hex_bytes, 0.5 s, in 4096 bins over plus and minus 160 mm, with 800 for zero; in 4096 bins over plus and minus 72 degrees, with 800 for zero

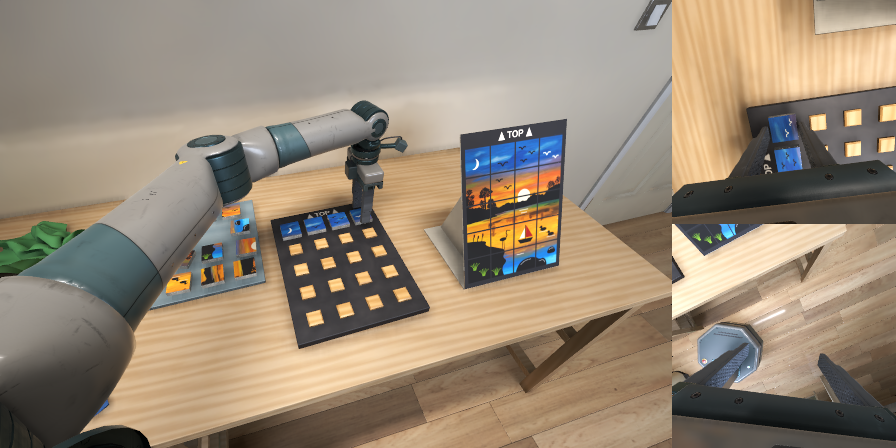R 537 337 99, 0 100 0, 96 0 -29, 128. L 67 567 635, -1 100 0, 29 0 -96, 55. Base. Head 17 44. Camera 611, 0 70 72, 100 0 0

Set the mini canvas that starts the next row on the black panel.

7FE7FC7FD8008008000003A18287127FD80CA4A8CF800800800800800
